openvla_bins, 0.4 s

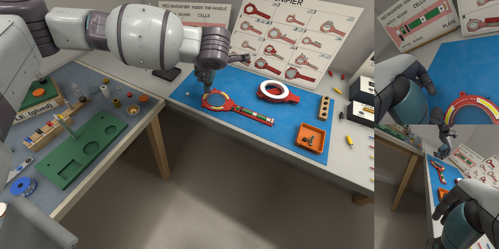R 519 172 409, -17 51 85, -62 -72 31, 38, tips 21 29 153, 30 87 155, 6 87 154. L 65 -155 686, 1 59 81, 21 79 -58, 14, tips 24 -34 134, 26 -82 136, 9 -54 93. Base. Camera 500, 0 -60 -80

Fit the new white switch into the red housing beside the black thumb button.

128 128 128 128 128 128 81 128 128 128 128 128 128 128 128 128 115 127 134 131 191 210 30 128 128 128 128 128 128 128 128 128 128 128 128
